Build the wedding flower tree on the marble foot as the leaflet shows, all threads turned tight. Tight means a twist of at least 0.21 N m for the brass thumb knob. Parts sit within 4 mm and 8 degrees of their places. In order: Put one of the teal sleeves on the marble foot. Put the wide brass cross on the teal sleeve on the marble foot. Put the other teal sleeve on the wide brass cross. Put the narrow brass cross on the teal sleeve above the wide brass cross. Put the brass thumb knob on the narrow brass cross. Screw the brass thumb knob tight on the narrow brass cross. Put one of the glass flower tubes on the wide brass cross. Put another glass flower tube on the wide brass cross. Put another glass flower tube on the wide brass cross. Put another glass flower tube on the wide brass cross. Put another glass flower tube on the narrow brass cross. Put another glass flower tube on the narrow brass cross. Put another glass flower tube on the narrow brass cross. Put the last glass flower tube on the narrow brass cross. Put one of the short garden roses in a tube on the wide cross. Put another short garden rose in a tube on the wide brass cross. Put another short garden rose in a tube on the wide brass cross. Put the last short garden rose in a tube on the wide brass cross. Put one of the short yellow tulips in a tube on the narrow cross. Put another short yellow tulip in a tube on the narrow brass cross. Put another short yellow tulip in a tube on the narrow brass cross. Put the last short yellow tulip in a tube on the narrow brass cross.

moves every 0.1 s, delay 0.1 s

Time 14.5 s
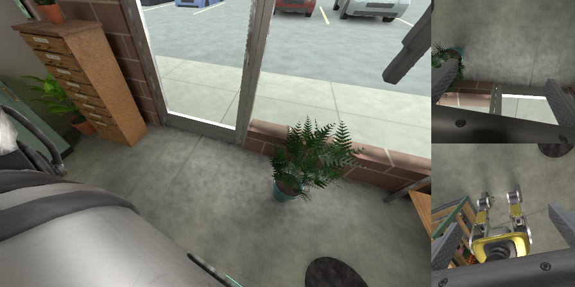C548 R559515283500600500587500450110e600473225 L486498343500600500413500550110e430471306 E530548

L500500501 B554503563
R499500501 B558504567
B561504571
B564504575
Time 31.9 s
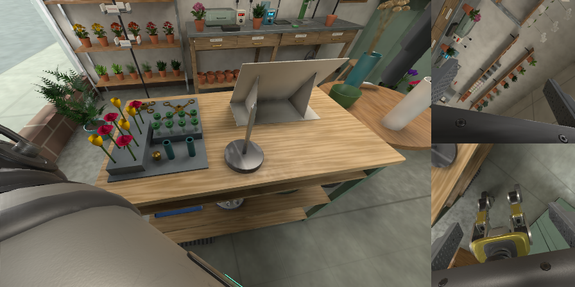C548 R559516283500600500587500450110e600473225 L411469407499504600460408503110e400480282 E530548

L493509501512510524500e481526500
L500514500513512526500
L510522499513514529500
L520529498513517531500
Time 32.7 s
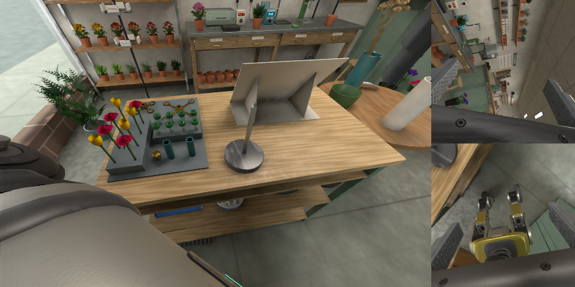C548 R559515283500600500587500450110e600473225 L428493403554486583536415462110e387506286 E530548

L565559472518531533500e499530518
L567562465519533532500e502529520
L564564459519535531500e504527519
L558564454519536530500e506525521
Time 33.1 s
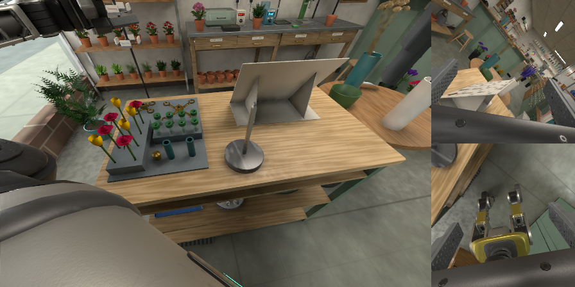C548 R559515283500600500586500450110e600473225 L452515391586499551543446428110e387515292 E530548

L550563451519537528500e509520522
L541560451518537526500e510516522
L530557453517536524500
L520551457516535521500
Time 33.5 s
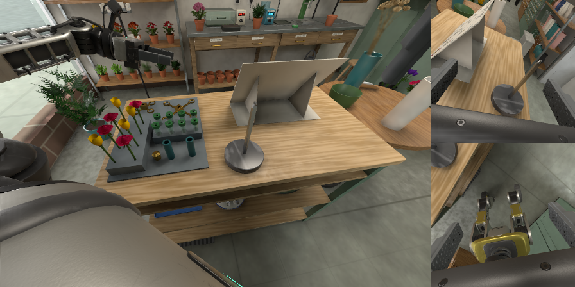C548 R559515283500600500587500450110e600473225 L474544368594533499504486401110e392525303 E530548

L511545463514533519500
L505539469512529518500e512507518
Re501498500 L500532475510526516500e512501515
L496526481508522513500e509500513
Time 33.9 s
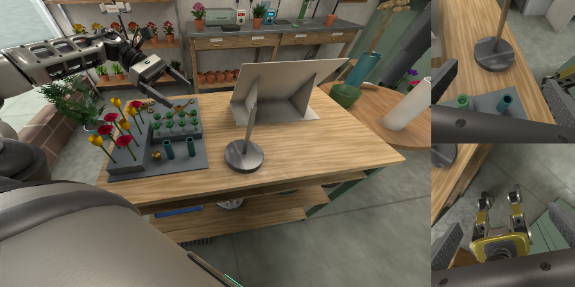C548 R558516283500600500587500450110e600473225 L477562354575558469462499407110e397529310 E530548

L495519487507518511500e508502510
L495514490505514509500e506501508
L496509494503509506500e505499506
L497505497501505503500
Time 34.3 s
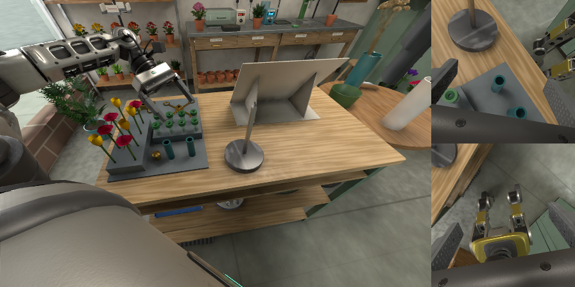C548 R559515283500600500587500450110e600473225 L475568349559570460443500418110e400529313 E530548

hold
hold
hold
L500507501499500498500
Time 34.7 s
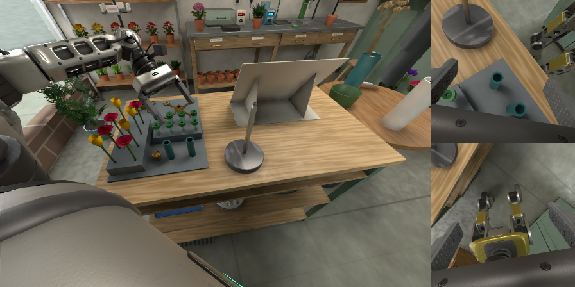C548 R559516283500600500587500450110e600473225 L474569349558571459442500419110e400529313 E530548

L500517501497500495470
L499528501495500493500
L498535501495499492460
L498538501495499493470
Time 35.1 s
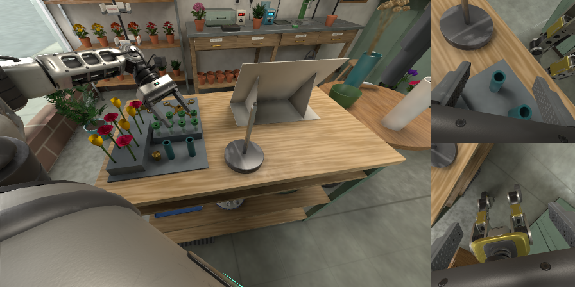C548 R559516283500600500587500450110e600473225 L474579350564562455442500419061e401532314 E530548

L499536501497500495500
L500528501498500498500
L500519500499500499500
L500509500
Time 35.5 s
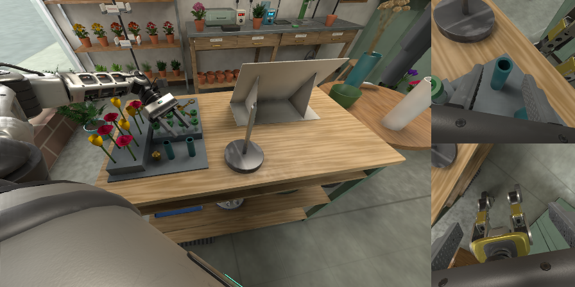C548 R559516283500600500587500450110e600473225 L474591350567558453442500418050e404535316 E530548

L500503500
hold
hold
L505507496
L511514491
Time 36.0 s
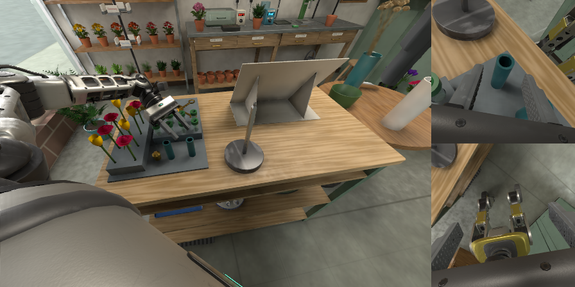C548 R559516283500600500587500450110e600473225 L474593349567557453442500418050e404536317 E530548

L516517488
L516516488
L512512491
L507507495
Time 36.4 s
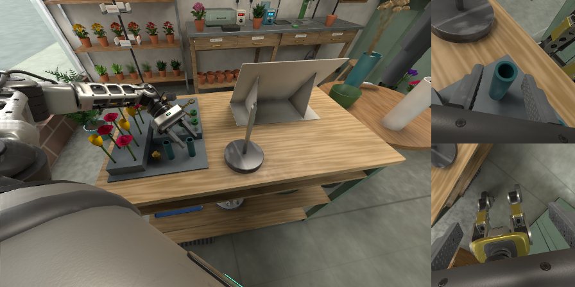C548 R559516283500600500587500450110e600473225 L480600345567557453442500418050e405539317 E530548

L503502498
L501501499
hold
L500500500500500500460
L500500500500500500460
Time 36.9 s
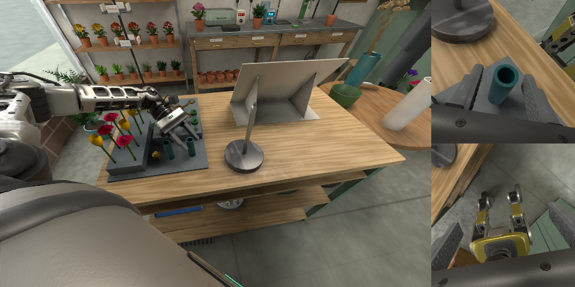C548 R559516283500600500587500450110e600473225 L481601344567557453442500418050e406539317 E530548

L500500500500500500460
L500500500500500500475
hold
hold
L500489500
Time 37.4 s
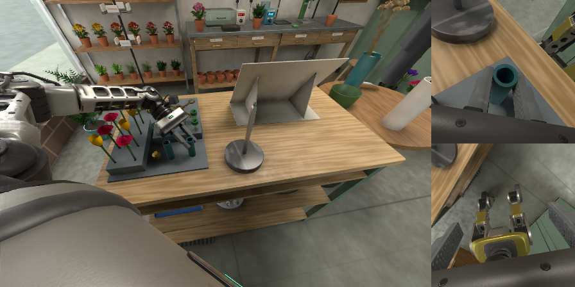C548 R559516283500600500587500450110e600473225 L481601344567558453442500418025e406539317 E530548

L501477500
L506467500500498500500
L512462500500497500500
L521457500500495500500
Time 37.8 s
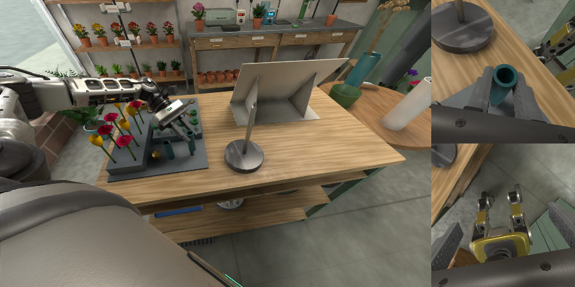C548 R559516283500600500587500450110e600473225 L483590344567558454444500417025e404536316 E530548

L529455500500492500500
L535455499500490500500e501489503
L537456500500490499500
L538457500500490499500
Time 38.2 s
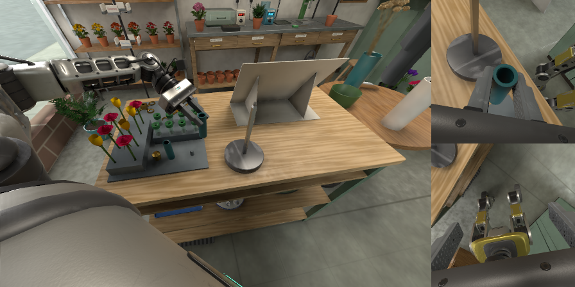C548 R559515283500600500587500450110e600473225 L498569344573558464455500411025e403531317 E530548

L538459500500490499500
L538460500500490500500
L536463499499490500500
L528471499499492500500
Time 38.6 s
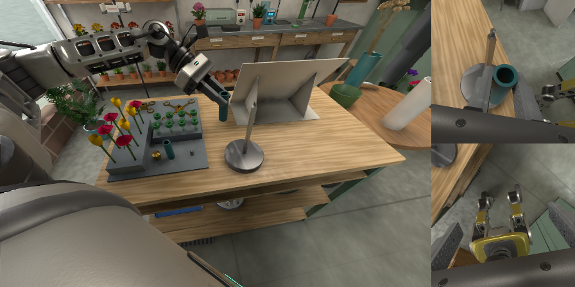C548 R559515283500600500587500450110e600473225 L514552344577558475469500405025e409528322 E530548

L519480500500495499500
L509489501500497499500
hold
hold
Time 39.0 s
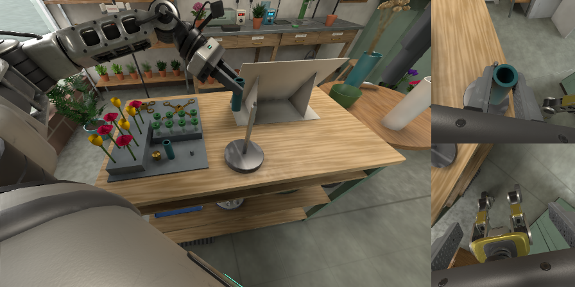C548 R559515283500600500587500450110e600473225 L519546344579557478474500404025e412527324 E530548

hold
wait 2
L507493500500498500500
L515485499500496500500
L522479498500494500500
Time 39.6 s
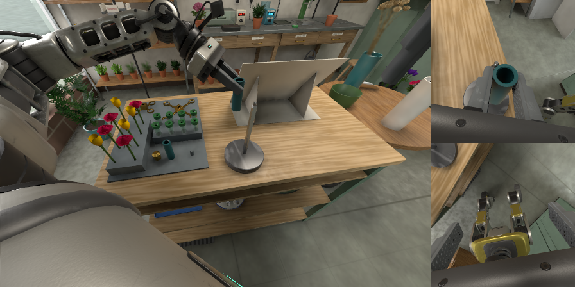C548 R559515283500600500587500450110e600473225 L521545344579557480476500403025e414526325 E530548

L524479499500493500500
L521485499500494500500e515487508
L516493499500496500500e509492505
L509503500501497500500
